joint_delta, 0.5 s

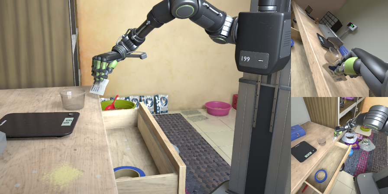R joints 118 2 -60 107 -48 82 54, 492 -409 232, 45 2 -89, 89 9 45, 0, tips 15 41 114, 25 54 110, 7 54 116, -11 51 111, -28 53 98. Torso joints 674. Camera 1149 438 473, -70 -66 -28, -69 73 0

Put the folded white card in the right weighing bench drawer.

R475457434433338545556500t502516495i499497499m500493497r500500500l500500500
